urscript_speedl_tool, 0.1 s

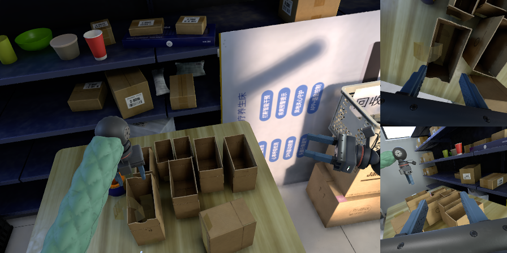R 310 639 553, -92 0 40, 40 0 92, 61. L -247 692 502, 1 100 0, 96 0 26, 62. Camera 979, -6 69 72, 100 9 0

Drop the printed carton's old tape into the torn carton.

speedl(in_tool([0.000, 0.000, 0.000, 0.00, 0.00, 0.00]), a=5) # right
rq_move(113) # right
speedl(in_tool([0.003, -0.009, 0.029, 0.02, 0.03, -0.72]), a=5) # left
rq_move(92) # left
